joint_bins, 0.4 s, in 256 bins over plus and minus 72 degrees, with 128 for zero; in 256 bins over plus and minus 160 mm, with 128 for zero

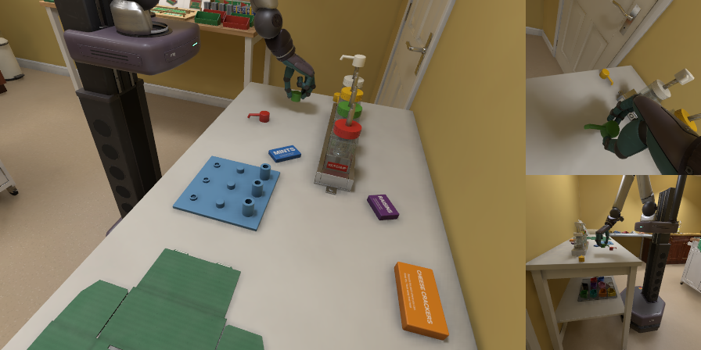R joints -32 41 -16 124 -34 -25 31, 463 170 924, 0 0 -100, 88 48 0, 27, tips 15 26 124, 24 68 125, 6 68 125, -10 41 60, -22 40 54. Torso joints 781. Base. Camera 586 -705 1289, -18 76 -63, 96 29 7

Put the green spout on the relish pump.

157 117 139 116 44 126 180 62 128 127 128 128 128 128 128 128 128 128 128 128 128 128 128 128 128 128 128
